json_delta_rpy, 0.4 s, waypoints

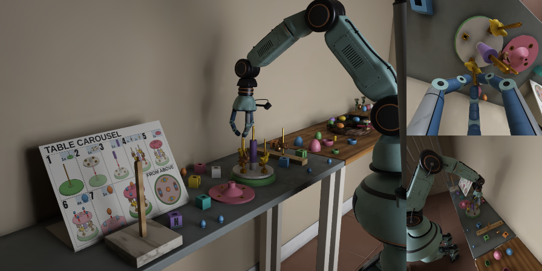R 506 -63 972, 3 10 -99, 26 96 10, 15, tips 0 -15 146, 14 8 146, -14 8 146. Base. Camera -99 1247 1354, 50 -83 -26, -86 -51 -2

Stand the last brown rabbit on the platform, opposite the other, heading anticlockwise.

{"arm": {"position": {"x": -16.8, "y": -38.2, "z": 43.4}, "rotation": {"roll": -4.0, "pitch": -3.0, "yaw": 6.5}, "thumb": {"thumb_x": 0.0, "thumb_y": -0.1, "thumb_z": 0.0}, "index": {"index_x": -0.1, "index_y": -0.2, "index_z": 0.0}, "middle": {"middle_x": -0.2, "middle_y": 0.0, "middle_z": 0.0}}}
